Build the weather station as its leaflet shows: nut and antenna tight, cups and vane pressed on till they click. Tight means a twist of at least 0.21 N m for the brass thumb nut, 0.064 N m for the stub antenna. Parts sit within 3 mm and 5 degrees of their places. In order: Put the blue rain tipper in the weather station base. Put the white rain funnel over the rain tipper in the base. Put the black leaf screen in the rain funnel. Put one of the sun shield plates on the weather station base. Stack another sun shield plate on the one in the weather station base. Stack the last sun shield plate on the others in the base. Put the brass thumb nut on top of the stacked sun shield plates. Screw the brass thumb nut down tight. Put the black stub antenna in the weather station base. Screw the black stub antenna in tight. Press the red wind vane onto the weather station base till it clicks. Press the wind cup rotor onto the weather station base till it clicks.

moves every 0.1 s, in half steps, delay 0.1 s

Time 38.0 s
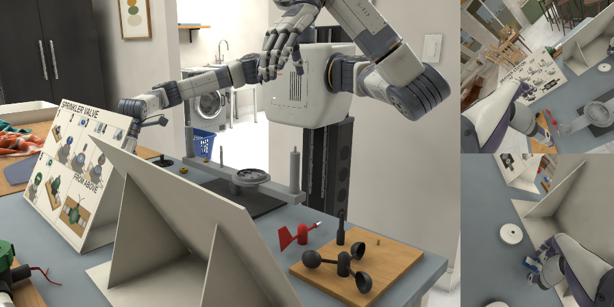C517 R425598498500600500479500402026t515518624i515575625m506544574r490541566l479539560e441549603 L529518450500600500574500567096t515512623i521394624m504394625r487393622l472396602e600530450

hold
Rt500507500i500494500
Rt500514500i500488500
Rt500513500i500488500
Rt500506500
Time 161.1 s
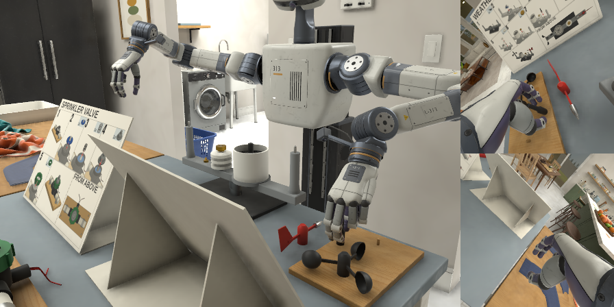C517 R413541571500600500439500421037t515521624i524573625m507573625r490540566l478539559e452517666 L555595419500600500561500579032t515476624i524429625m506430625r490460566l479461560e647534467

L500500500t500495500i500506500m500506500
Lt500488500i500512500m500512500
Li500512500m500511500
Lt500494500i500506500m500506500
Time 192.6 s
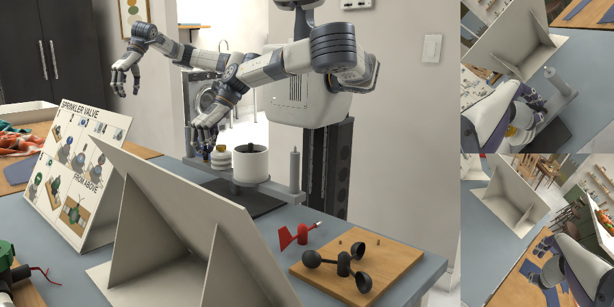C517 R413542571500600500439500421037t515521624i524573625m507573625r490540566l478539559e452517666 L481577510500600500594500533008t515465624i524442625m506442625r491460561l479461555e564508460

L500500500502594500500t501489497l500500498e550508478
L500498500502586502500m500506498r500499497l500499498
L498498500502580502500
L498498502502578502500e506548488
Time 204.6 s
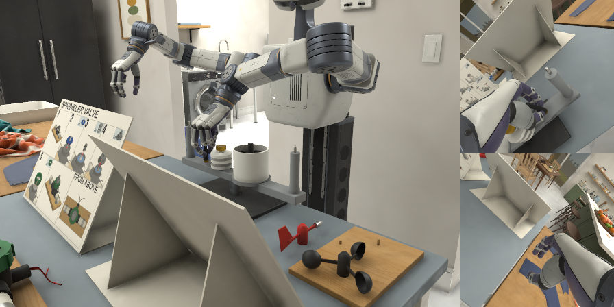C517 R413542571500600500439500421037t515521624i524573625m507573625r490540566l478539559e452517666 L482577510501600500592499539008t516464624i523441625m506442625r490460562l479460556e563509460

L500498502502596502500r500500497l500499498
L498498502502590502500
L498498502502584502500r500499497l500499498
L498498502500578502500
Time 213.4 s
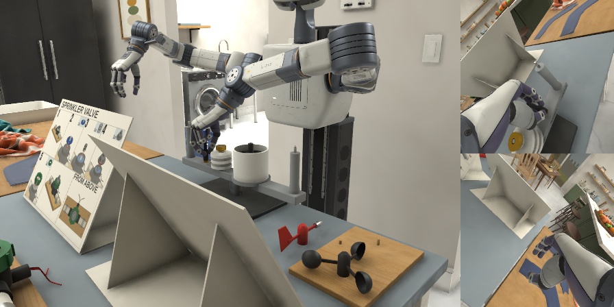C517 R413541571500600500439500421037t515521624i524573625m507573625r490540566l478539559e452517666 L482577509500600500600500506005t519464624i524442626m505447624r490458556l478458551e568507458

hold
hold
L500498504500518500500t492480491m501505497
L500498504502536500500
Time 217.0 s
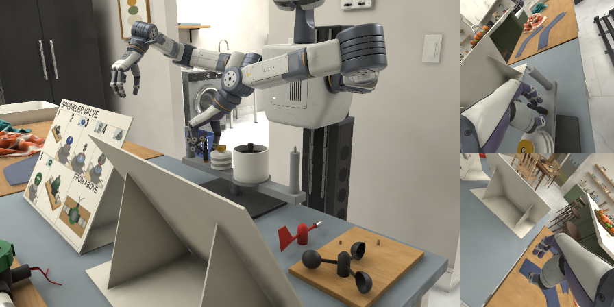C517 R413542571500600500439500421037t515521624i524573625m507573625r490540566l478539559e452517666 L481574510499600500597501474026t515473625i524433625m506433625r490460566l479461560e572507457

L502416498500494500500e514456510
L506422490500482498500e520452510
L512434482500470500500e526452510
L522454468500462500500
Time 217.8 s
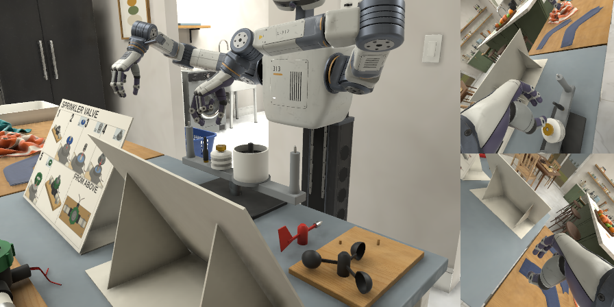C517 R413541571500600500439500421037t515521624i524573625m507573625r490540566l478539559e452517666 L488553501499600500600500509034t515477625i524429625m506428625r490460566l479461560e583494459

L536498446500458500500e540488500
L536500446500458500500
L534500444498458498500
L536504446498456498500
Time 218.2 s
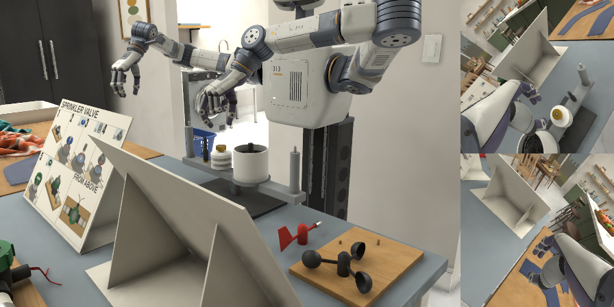C517 R413542571500600500439500421037t515521624i524573625m507573625r490540566l478539559e452517666 L495552490499600501593501537038t515479625i524427625m506427625r490460566l479461560e591493458

L534506446500458498500
L536508446500456500500
L536508446500458500500
L536508446498456500500e520498500
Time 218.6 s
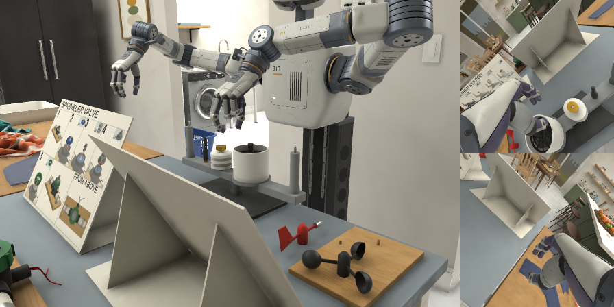C517 R413542571500600500439500421037t515521624i524573625m507573625r490540566l478539559e452517666 L501553480499600500578500562038t515479625i524427625m506427625r490460566l479461560e596494458

L536508446500458498500e518496502
L534508446500456498500
L536508444500456498500
L536508446498456500500
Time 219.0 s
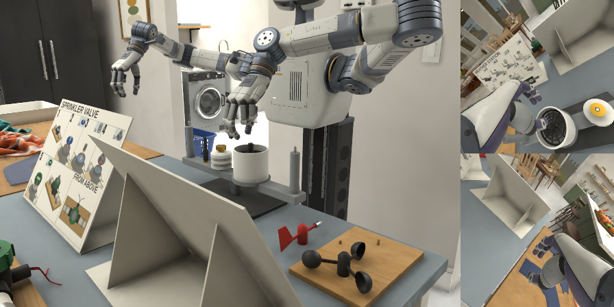C517 R413542571500600500439500421037t515521624i524573625m507573625r490540566l478539559e452517666 L508555469499600501557500582038t515479625i524427625m506427625r490460566l479461560e600494458

L536508446498458500500
L536510446500458500500
L534512446500458498500e508502500
L534514446500458498500e504498502
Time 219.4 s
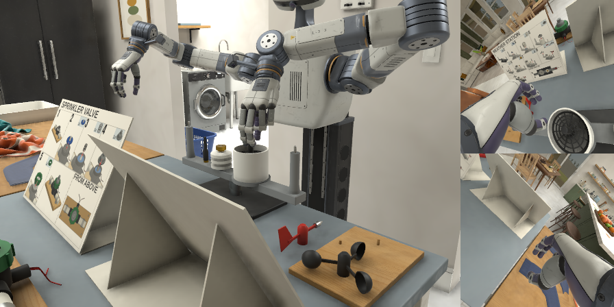C517 R413542571500600500439500421037t515521624i524573625m507573625r490540566l478539559e452517666 L515557459499600500532500595038t515479625i524427625m506427625r490460566l479461560e603496457

L534512446498456498500
L534514448500456500500
L534518448500456500500
L534522448500458500500
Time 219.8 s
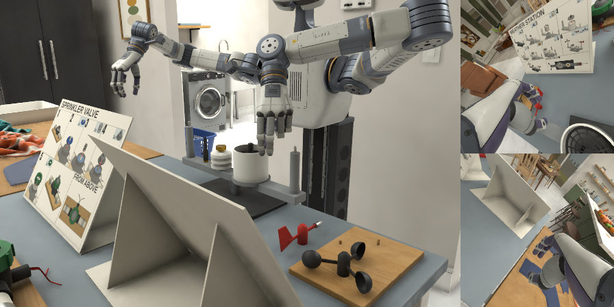C517 R413542571500600500439500421037t515521624i524573625m507573625r490540566l478539559e452517666 L522559449499600500503500600038t515479625i524427625m506427625r490460566l479461560e604497457

L534522448498458500500
L534524450498458500500
L532528452500456498500e492510496
L530532454500456498500e488508496
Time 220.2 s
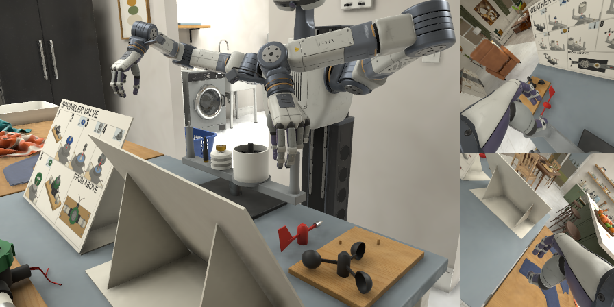C517 R413542571500600500439500421037t515521624i524573625m507573625r490540566l478539559e452517666 L528564439499600499475500597038t515479625i524427625m506427625r490460566l479461560e604500456

L528534454500456500500
L526540458500458500500
L526548462500458500500
L522554468500458498500
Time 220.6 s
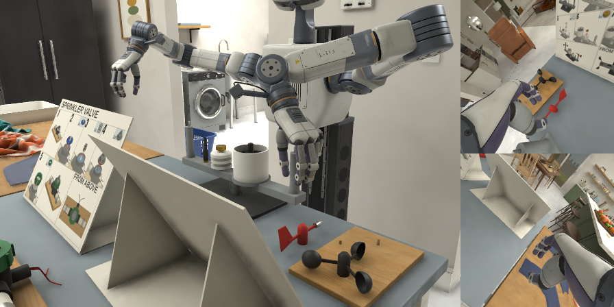C517 R413541571500600500439500421037t515521624i524573625m507573625r490540566l478539559e452517666 L534571430500600500449500586038t515479625i524427625m506427625r490460566l479461560e601503454

L516556474500456500500
L508550484498462500500
L506542492498470500500e472514496
L502528496500482500500
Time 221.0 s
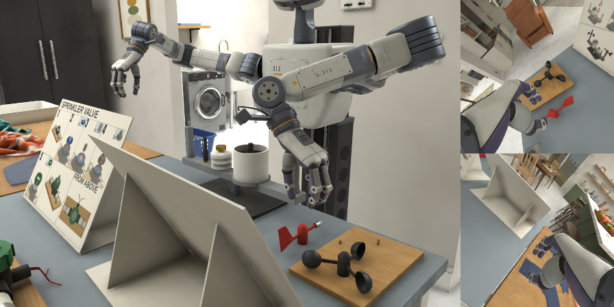C517 R413542571500600500439500421037t515521624i524573625m507573625r490540566l478539559e452517666 L537581426500600499428500569038t515479625i524427625m506427625r490460566l479461560e596508453

L502518498500488500500
L500508500
hold
hold
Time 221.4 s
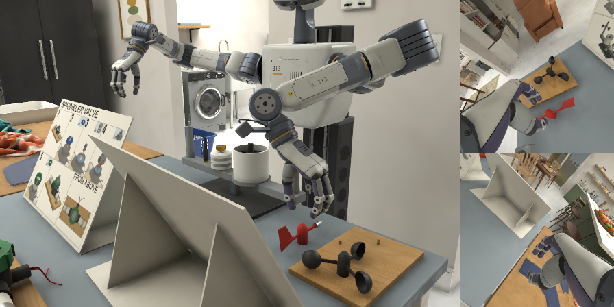C517 R413542571500600500439500421037t515521624i524573625m507573625r490540566l478539559e452517666 L537584426500600499423501563038t515479625i524427625m506427625r490460566l479461560e594508453

L500514500
L500530500
L498544500
L498546500502500500500
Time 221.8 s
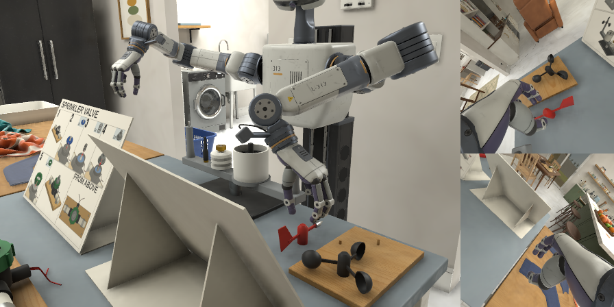C517 R413542571500600500439500421037t515521624i524573625m507573625r490540566l478539559e452517666 L537589425500600499423501564038t515479625i524427625m506427625r490460566l479461560e593510452

L500540500
L500530500
L500518500
hold
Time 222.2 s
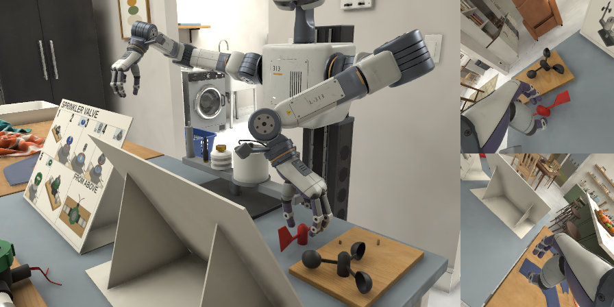C517 R413542571500600500439500421037t515521624i524573625m507573625r490540566l478539559e452517666 L537595426500600500423500564038t515479625i524427625m506427625r490460566l479461560e591514452

hold
Lt500493500i500505500m500506500
Lt500486500i500512500m500512500
Lt500487500i500512500m500512500
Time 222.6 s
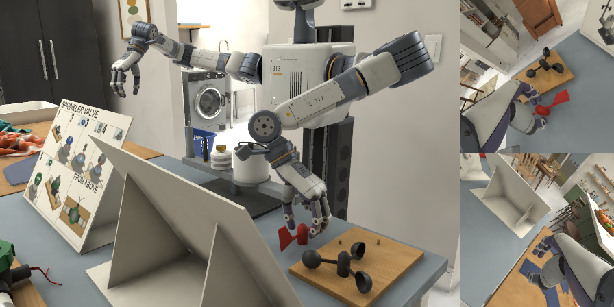C517 R413542571500600500439500421037t515521624i524573625m507573625r490540566l478539559e452517666 L537595426500600500423500564026t515473625i524432625m506433626r490460566l479461560e591514452

Lt500495500m500506500
Li500501500m500501499
Lt501491497i499503499m500504498l500500499
Lt501483494i499506498m499507497r500500497l500500497
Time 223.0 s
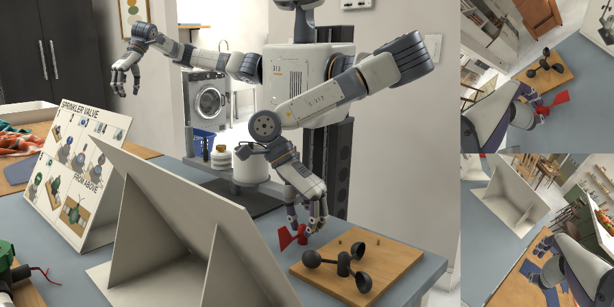C517 R413542571500600500439500421037t515521624i524573625m507573625r490540566l478539559e452517666 L537595426500600500423500564016t515469625i524437626m507437625r490460566l479461559e592514452

Lt502479492i498509497m499510496l501500497
Li498510497r500500497
L500498500m500511496r500500497l501499498
L500490500l500500498
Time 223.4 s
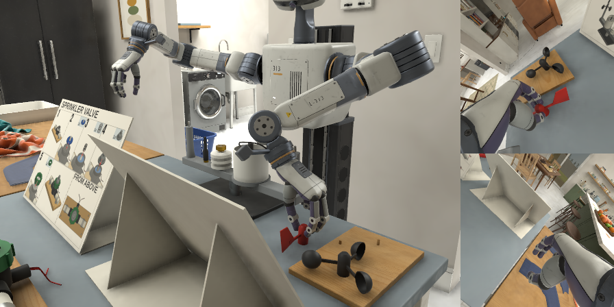C517 R413542571500600500439500421037t515521624i524573625m507573625r490540566l478539559e452517666 L537595426500600500423500564014t515466624i524437626m506438625r491460562l479461556e592514452

L498470500500506500500t501482494i498511496r500500497l500500498
L498446502500514500500r500500497l500500498e518468506
L496416506500524500500e530454510
L492394512500532500500i499510497r499499498l500499498e538450512
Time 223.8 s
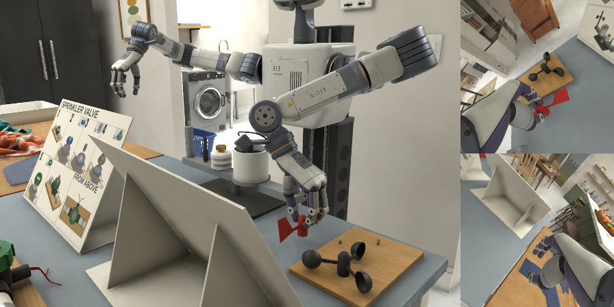C517 R413542571500600500439500421037t515521624i524573625m507573625r490540566l478539559e452517666 L536586426500600500428500569014t515467624i523438625m506438625r491460558l479460553e595509453

L486382520500536500500e536450514
L480384528500536500500e530454514
L472392540500536500500r500499499l500499499e516454516
L466400550500536500500e506456516
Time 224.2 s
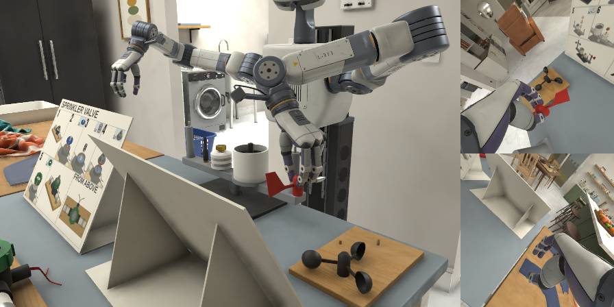C517 R413541571500600500439500421037t515521624i524573625m507573625r490540566l478539559e452517666 L533564431500600500447500585014t515467624i524438625m506438625r490459557l478459552e601500455

L458410562500536500500e494456518
L452420572500534500500r500499499l500499499e482458518
L444432582500536500500e470460520
L438442588500536500500e460462520
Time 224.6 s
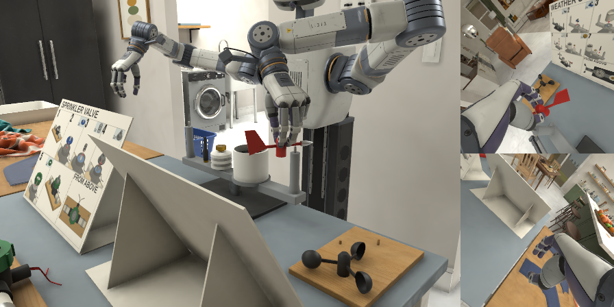C517 R413542571500600500439500421037t515521624i524573625m507573625r490540566l478539559e452517666 L524548444500600500468500595014t515467624i524438625m506438625r490458556l478458551e598491459

L436458592500536500500e454466520
L434468596500536500500e448468520
L432480598502536500500e442472520
L432488596502536500500e438478522
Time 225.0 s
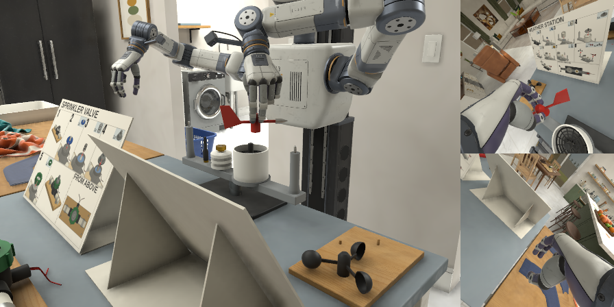C517 R413541571500600500439500421037t515521624i524573625m507573625r490540566l478539559e452517666 L511541462500600499492501600014t515467624i524438625m506438625r490458556l478458551e588485463

L432494598502536500500e436482524
L432498598500536500500e434484526
L432500600500536500500e430486530
L432502600502536500500e430488532
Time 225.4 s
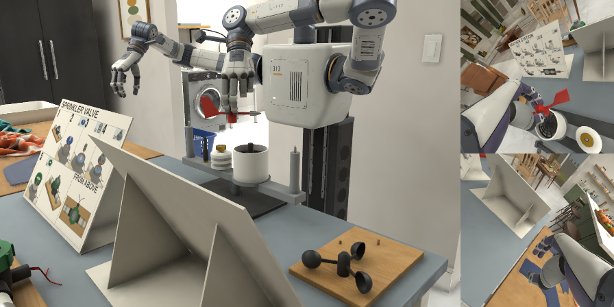C517 R413541571500600500439500421037t515521624i524573625m507573625r490540566l478539559e452517666 L498540481500600499516501599014t515467624i524438625m506438625r490458556l478458551e575481468

L432504600502536500500e430492534
L432502598502536502500e432496536
L430504598500536502500e430498540
L432502600500536502500e432500544
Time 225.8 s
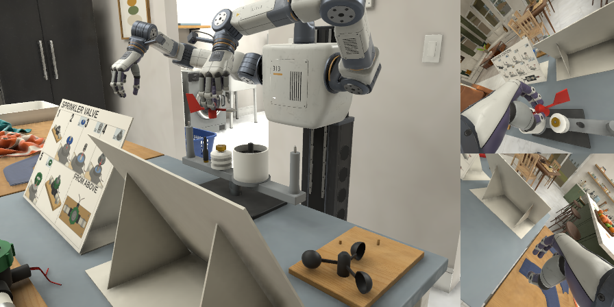C517 R413542571500600500439500421037t515521624i524573625m507573625r490540566l478539559e452517666 L485541500500600500539500592014t515467624i524438625m506438625r490458556l478458551e561480475

L432506598500536500500e432504546
L434510596502534500500e434508544
L444518582502530500500e444512538
L458524562500524502500
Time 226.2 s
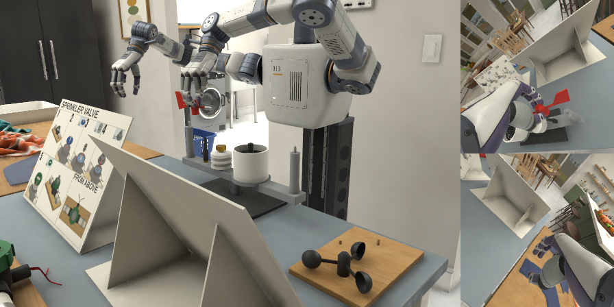C517 R413541571500600500439500421037t515521624i524573625m507573625r490540566l478539559e452517666 L472543519501600500558500581014t515467624i524438625m506438625r490458556l478458551e548481484

L474526538500518502500
L486520520500512502500
L496514506
L500510502
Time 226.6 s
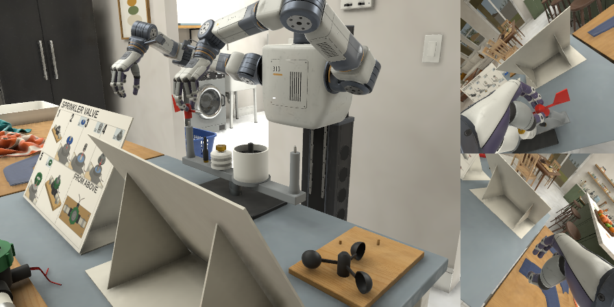C517 R413542571500600500439500421037t515521624i524573625m507573625r490540566l478539559e452517666 L469547524500600500566500575014t515467624i524438625m506438625r490458556l478458551e544484486

hold
hold
hold
L502502500500500502500
L502506500500498504500
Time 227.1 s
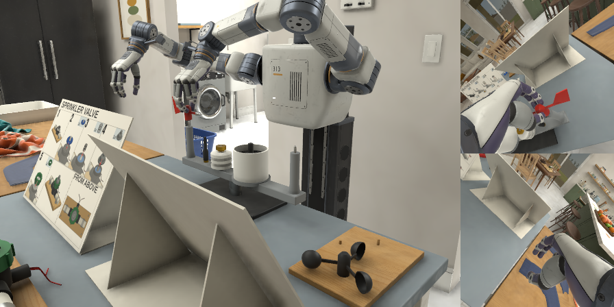C517 R413542571500600500439500421037t515521624i524573625m507573625r490540566l478539559e452517666 L469548524500600500566501575014t515467624i524438625m506438625r490458556l478458551e544484486

L502510502500498506500
L502512500
L500512500
L500512500
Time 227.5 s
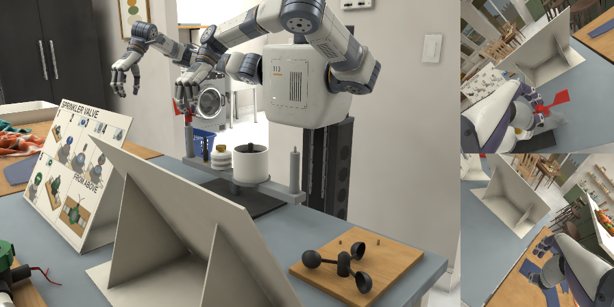C517 R413542571500600500439500421037t515521624i524573625m507573625r490540566l478539559e452517666 L469550524497600500565502576014t515467624i524438625m506438625r490458556l478458551e544485485

L500512502t503481493i498510496
L500512502
L500512502
L500514502
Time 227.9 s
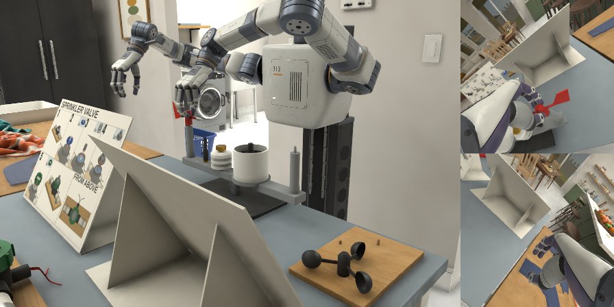C517 R413542571500600500439500421037t515521624i524573625m507573625r490540566l478539559e452517666 L469552524497600499565502576014t515467624i524438625m506438625r490458556l478458551e544486485

L500514502
L500514502
L500500500
hold
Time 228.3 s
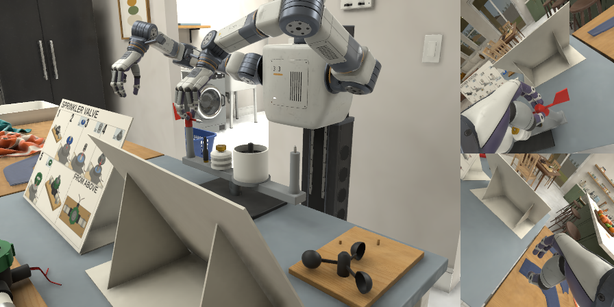C517 R413541571500600500439500421037t515521624i524573625m507573625r490540566l478539559e452517666 L469553524497600499565503576013t515466624i524438625m506438625r490458556l478458551e543486485

hold
L500500502
hold
hold
L500498502
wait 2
L500496502t501491498i499506499m500505498
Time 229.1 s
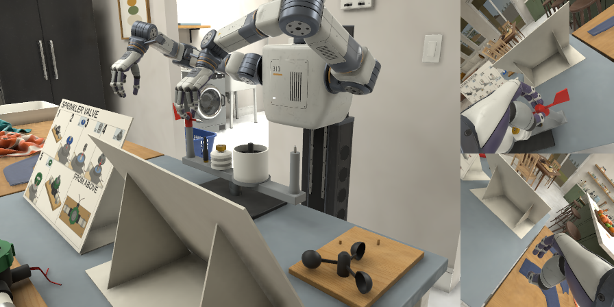C517 R413542571500600500439500421037t515521624i524573625m507573625r490540566l478539559e452517666 L469553524497600500565502576014t515466624i524438625m506438625r490458556l478458551e544486485

L500494502t500499500i500500501m500501500
L500490502t500502500i500498500m500498500
L500482502t500504499i500496499m500496499
L500462502t500511500i500490499m500490499r500501502l500501501
L500446500t500511500i499490500m500490499r500503503l501503503
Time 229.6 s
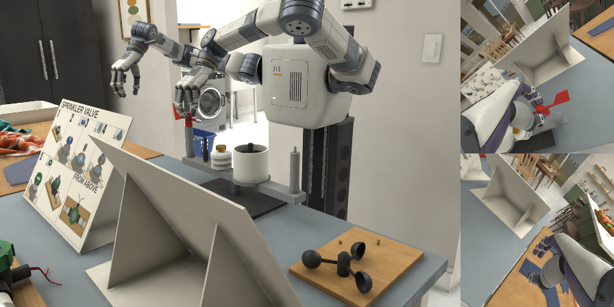C517 R413542571500600500439500421037t515521624i524573625m507573625r490540566l478539559e452517666 L469551524497600500565502576021t515470624i525434625m506434625r490458556l478458551e544485485

L504440494t500507500i499495500m500494500r500502506l500501504
L508444484500498498500m500499500l500501503
L524462460t500501500r500500503l501501506e540482478
L540482434500496500500r500500502
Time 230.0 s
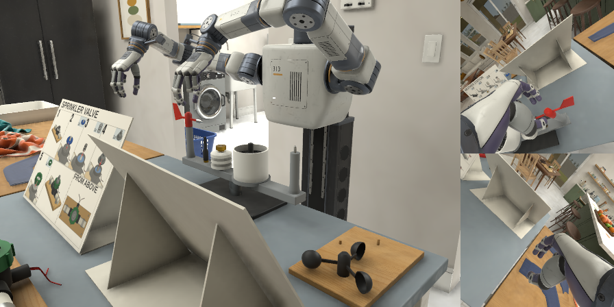C517 R413542571500600500439500421037t515521624i524573625m507573625r490540566l478539559e452517666 L470540522498600500564502576037t515479624i524427625m506426625r490460562l478460555e549481484

L554506412500496500500r500500502
L560520400500496500500r500500502
L562532396500496498500r500500502e582524434
L562536398500494498500r500500502e584526440
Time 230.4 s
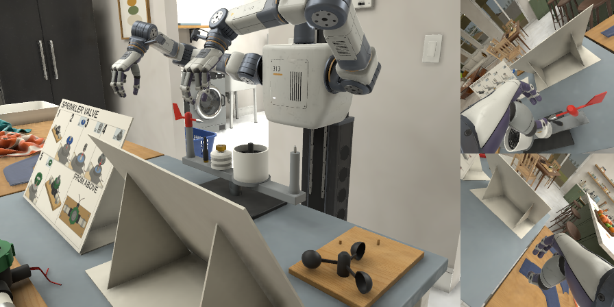C517 R413542571500600500439500421037t515521624i524573625m507573625r490540566l478539559e452517666 L480541506497600500563502578038t515480624i524427625m506427625r490460564l479461559e563484471

L562536400e586528446
L562534400500494500500e590534448
L562534400500496500500e592538454
L562536398500494498500e592542460
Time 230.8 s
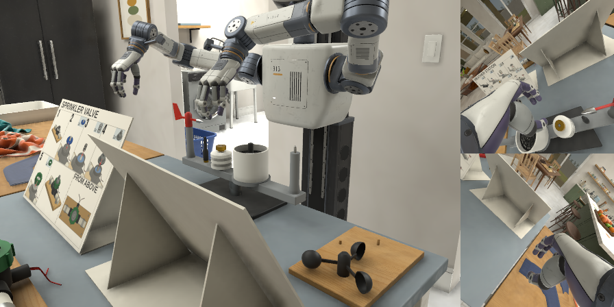C517 R413541571500600500439500421037t515521624i524573625m507573625r490540566l478539559e452517666 L492548487498600500560501580038t515480624i524427625m506427625r490460566l479461559e581490461

L562536398e592544466
L560536400500496498500e590544474
L560536400500496500500e590544480
L562536400500494500500e588544486
